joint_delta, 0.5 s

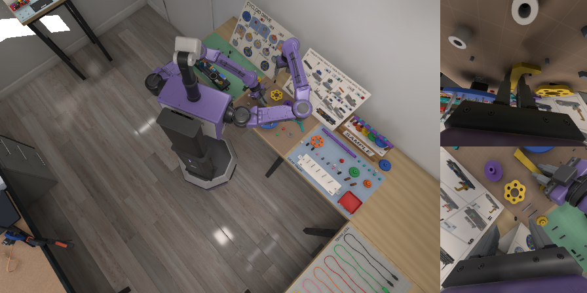R joints 103 68 89 102 -39 -125 46, 488 -342 183, 0 0 -100, -54 84 0, 63. L joints 98 -20 63 72 -39 -32 -28, 345 -309 19, -16 -62 -77, 97 -25 0, 17. Torso joints 701. Base. Camera -423 -385 1374, 27 16 -95, 40 -92 -4

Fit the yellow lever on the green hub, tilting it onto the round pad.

R500500500501500500500500 L521505520498517474507493 B500500500
